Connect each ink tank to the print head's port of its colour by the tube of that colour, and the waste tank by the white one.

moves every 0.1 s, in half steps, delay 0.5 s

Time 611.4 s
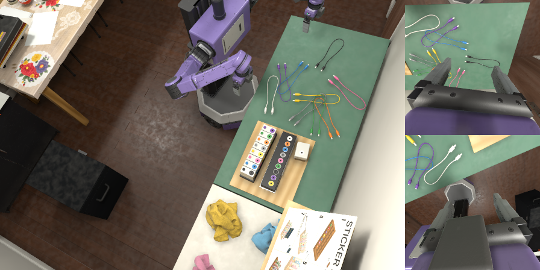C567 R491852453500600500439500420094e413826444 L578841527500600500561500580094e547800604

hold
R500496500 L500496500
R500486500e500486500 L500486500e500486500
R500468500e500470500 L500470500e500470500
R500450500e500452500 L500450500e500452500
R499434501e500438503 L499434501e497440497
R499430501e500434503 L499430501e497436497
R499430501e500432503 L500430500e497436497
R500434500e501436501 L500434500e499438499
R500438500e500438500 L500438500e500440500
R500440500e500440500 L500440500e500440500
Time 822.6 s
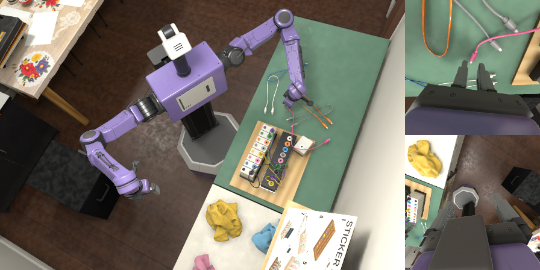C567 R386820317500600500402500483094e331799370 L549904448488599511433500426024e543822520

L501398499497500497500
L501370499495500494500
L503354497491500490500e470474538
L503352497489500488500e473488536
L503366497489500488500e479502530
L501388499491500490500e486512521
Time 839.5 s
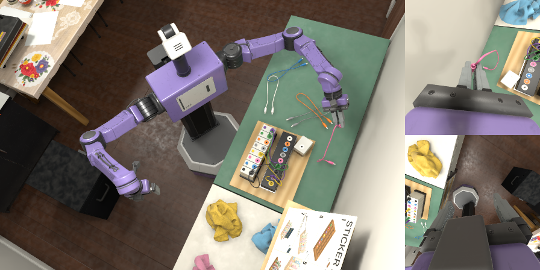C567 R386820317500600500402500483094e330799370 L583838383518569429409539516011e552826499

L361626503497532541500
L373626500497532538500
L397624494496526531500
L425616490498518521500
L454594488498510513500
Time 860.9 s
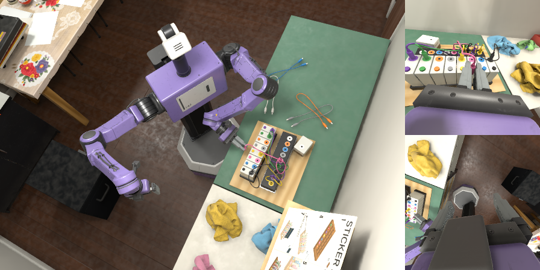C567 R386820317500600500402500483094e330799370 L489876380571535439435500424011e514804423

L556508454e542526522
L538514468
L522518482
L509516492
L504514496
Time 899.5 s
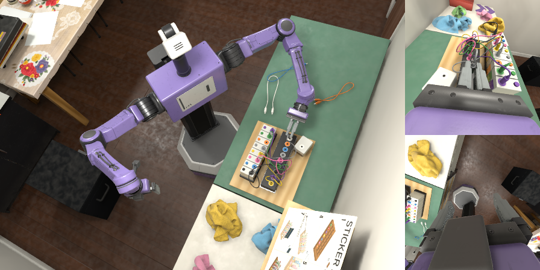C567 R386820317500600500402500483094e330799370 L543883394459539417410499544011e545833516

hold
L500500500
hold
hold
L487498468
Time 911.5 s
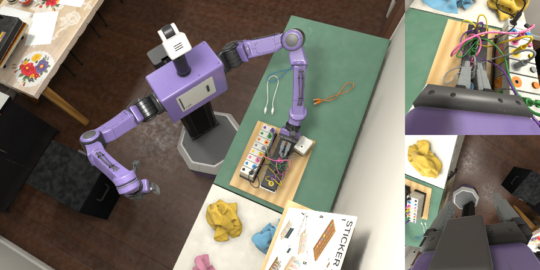C567 R386820317500600500402500483094e330799370 L534892376467564431410500543014e549804479

L500506500
L500510500
hold
L500512500
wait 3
L499524499506500497500
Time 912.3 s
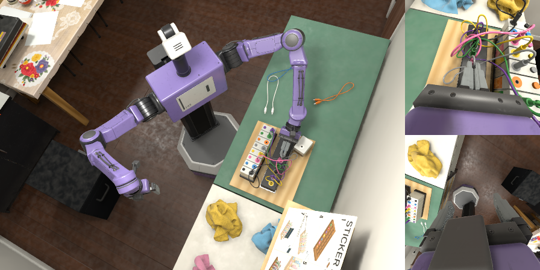C567 R386820317500600500402500483094e330799370 L534892376467564431410500543005e550805479

L499534499509500498500
L499542499510500496500
L499546499
hold
hold
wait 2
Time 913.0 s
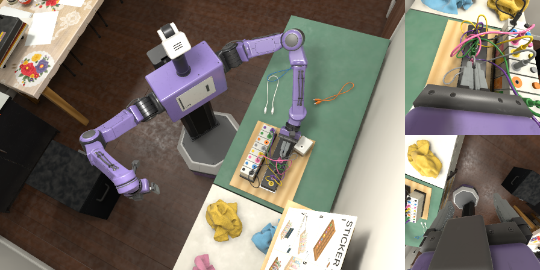C567 R386820318500600500402500483094e330799370 L534892376468565431410501543006e550804478

hold
L500540500
L500528500504500502500
L501518501503500503500
L501512501501500504500
L501510501
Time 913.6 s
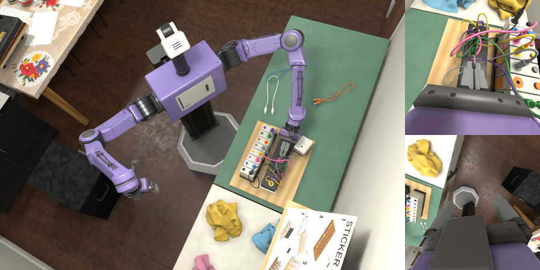C567 R385820318500600500402500483094e330799369 L534893376468565431410502543006e550805478

hold
hold
hold
hold
L499524499506500497500
L497538497510500496500
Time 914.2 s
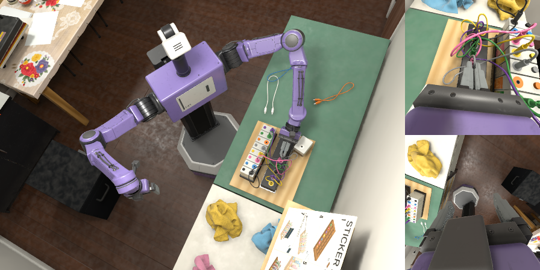C567 R386820317500600500402500483094e330799370 L534893376467564431410500543006e550805479

L497544497
L497548497
L499550499
L500550497508502500500
L507508493501500501500
hold
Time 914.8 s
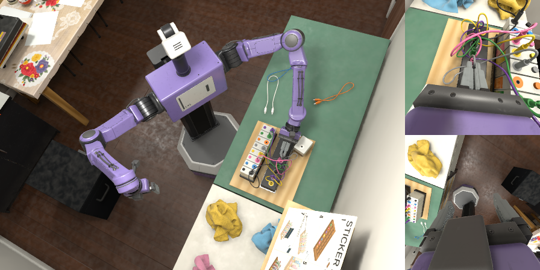C567 R386819318500600500402500482094e330799370 L534893376468565431410501543006e549804477

hold
hold
hold
R503502497 L505506493
L505506493499498499515
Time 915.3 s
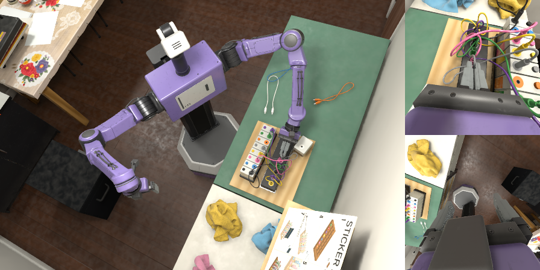C567 R386820318500600500402500483094e330799370 L534893376468565432410501543006e549804478

hold
hold
L501504499
L502492509
L508478520
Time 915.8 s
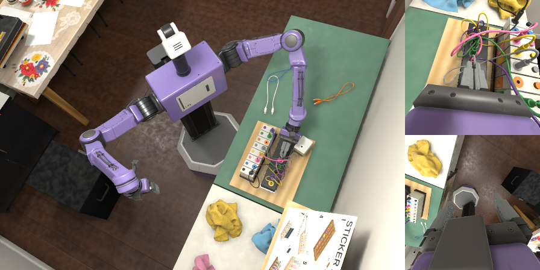C567 R386820318500600500402500483094e330799370 L534893376467565432410500543006e549804478

R500500500 L514464530
L518454540
L517452539
L514460533
L509474522
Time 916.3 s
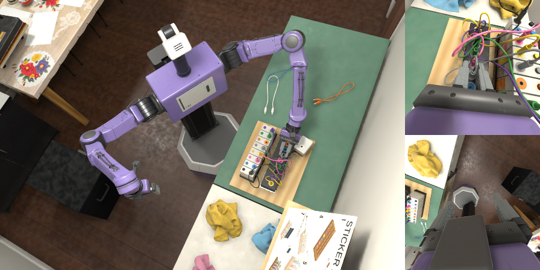C567 R386820317500600500402500483094e330799370 L535893376468565431410501543021e549804478

L504486510
hold
R500500500
R499500501
hold
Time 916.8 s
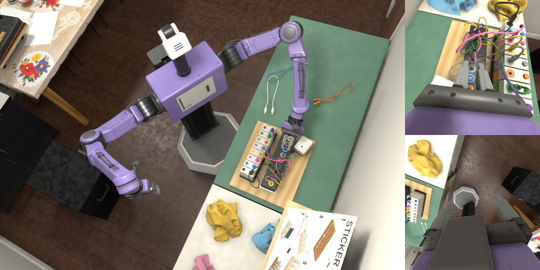C567 R386820317500600500402500483094e331799369 L538885382469565431409501542021e547798486

hold
hold
hold
L501470501501500499504
L500436500
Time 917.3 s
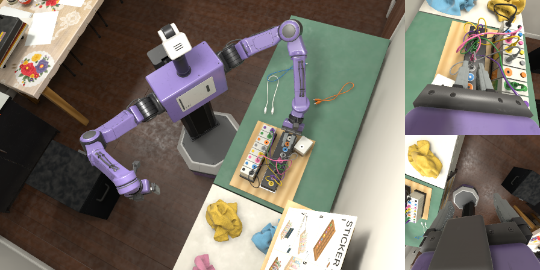C567 R386820317500600500402500483094e330799370 L538884382468565431410501543021e547797486

L500394500500502500500
L497368500501502501500
L497368500
L499382501501502501500e455440522
R501500499 L500420503
L501454501
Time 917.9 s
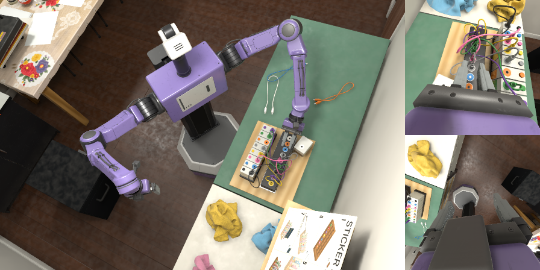C567 R387820317500600500402500483094e330799370 L539880382469566431410501543025e544792487

hold
hold
hold
R499500501 L499498499
B500500501
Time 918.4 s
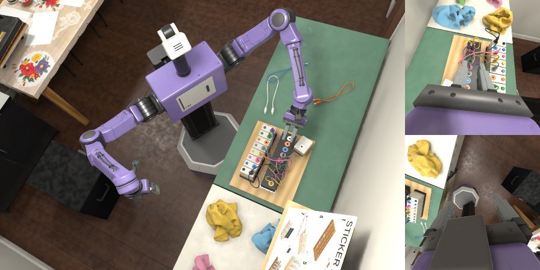C567 R386820317500600500402500483094e330799370 L538858383468566432410501544025e536782491

B500500508
B500500520
R503500500 L501502501 B500500535
B500500549
L504502504 B500500561
R504498502 B500500571
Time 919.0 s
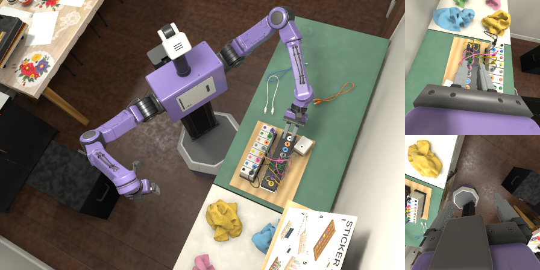C567 R387820317500600500402500482094e331799369 L538857383468566432410500543025e536781492

B500500577
R503500500 B500500581
L500500503 B500500581
B500500579
B500500573
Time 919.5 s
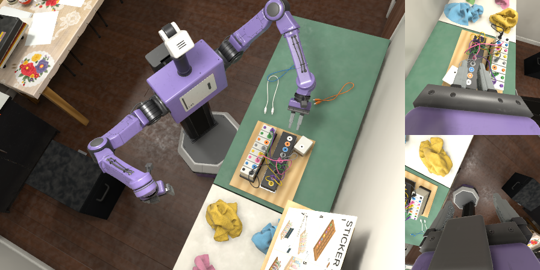C567 R413820314500600500406500465094e349799355 L551857405480566427404500527025e530781512

B500500566
R497500500 L499498499 B500500555
B500500542
R496500498 B500500528
L499500496 B500500513
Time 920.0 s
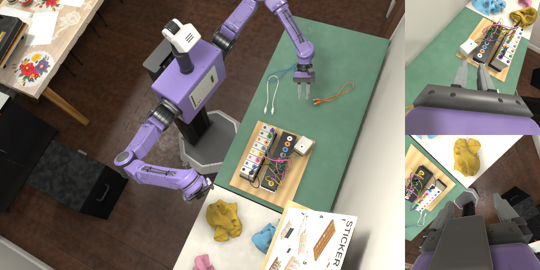C567 R452820317500600500418500443094e382799340 L562857440498566425400500503025e513781540

R494500497 L500500494
hold
hold
hold
hold
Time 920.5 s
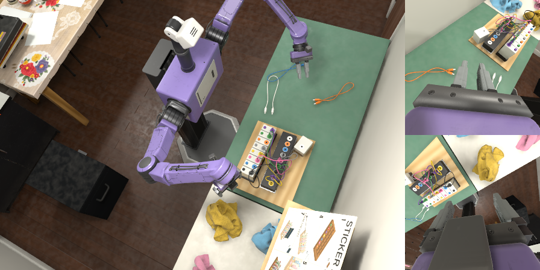C567 R475820324500600500428500431094e399799337 L564857463510565425401500487025e502781552

L501478518501512504500
L501458534501526510500
L499444552502544514500
L499448566505560520500
L498460581508568523500
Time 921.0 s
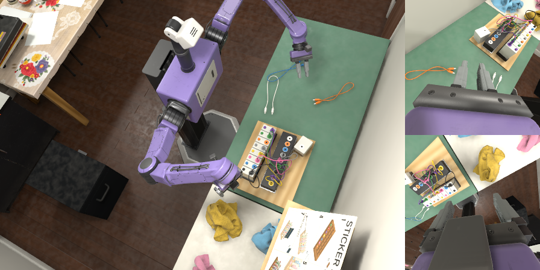C567 R474820324500600500427500431094e398799337 L564857462510566425401500487025e503781551

L502476593512574525500
L503492603516576523500
L504508608522576521500
L505528609529576514500
L508548606535574509500
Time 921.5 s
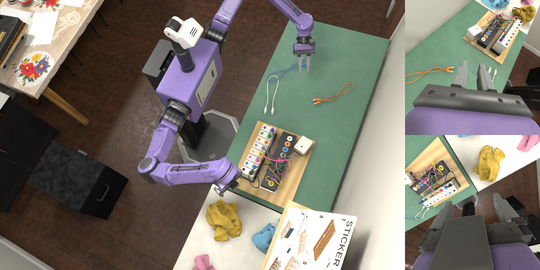C567 R473820324500600500427500431094e398799337 L564850469490566426401493508025e505783551

L510568599541570497500
L512582590546566491500
L512592578548560478500e522510456
L514596569548556467500e508498473
L516596559546550455500e495488494
